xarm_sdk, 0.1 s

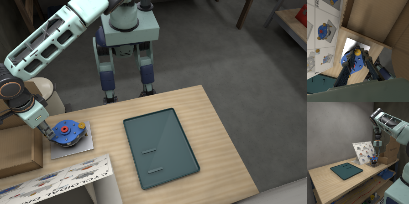R 519 -376 116, 0 0 -100, -78 -62 -1, 23. Base. Camera 905 -142 806, -51 21 -83, 27 96 8
arm.set_servo_cartesian([519.0, -376.0, 116.1, -179.7, 0.0, -51.5])
arm.set_gripper_position(144)
base.move(0.0, 0.0, 0.0)

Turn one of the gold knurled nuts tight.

arm.set_gripper_position(206)
base.move(0.0, -0.1, 0.0)
